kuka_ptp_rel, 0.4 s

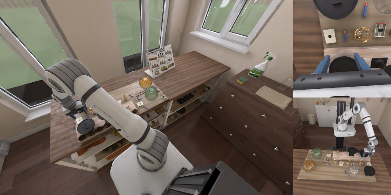R joints -23 45 90 0 44 29, 610 234 131, 1 0 -100, -9 -100 0, 69. Torso joints 543. Base. Head -40 49. Camera -17 100 791, 50 -42 -76, -64 -77 0

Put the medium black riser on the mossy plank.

PTP_REL {A1 4.05, A2 11.98, A3 -27.83, A4 0.16, A5 15.91, A6 -8.18}
